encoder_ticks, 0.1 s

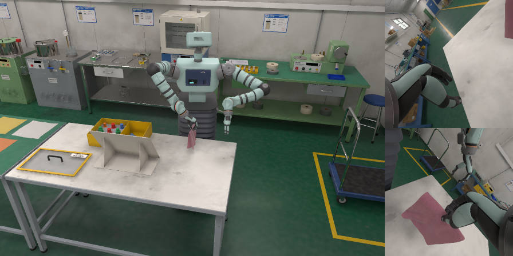R joints 108 39 -132 110 35 4 59, 388 -44 195, 0 0 -100, 15 99 0, 1, tips 14 35 103, 17 48 104, 4 49 105. L joints 48 65 -72 131 50 -86 109, 389 196 173, 0 0 -100, -100 4 0, 40, tips 12 -13 104, 18 -66 105, 3 -66 105. Torso joints 370. Base. Camera 2168 -59 1232, -87 1 -50, 1 100 1
3275,2495,551,3295,2445,2089,2721,1,14,35,103,17,48,104,4,49,105,2597,2790,1223,3535,2614,1074,3292,40,12,-13,104,18,-66,105,3,-66,105,370,0,0,2048

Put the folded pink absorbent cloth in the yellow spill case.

3313,2556,536,3355,2460,2067,2735,0,18,67,83,16,26,93,4,37,99,2597,2789,1223,3535,2614,1074,3293,40,13,-13,104,18,-66,105,3,-66,105,370,0,0,2048
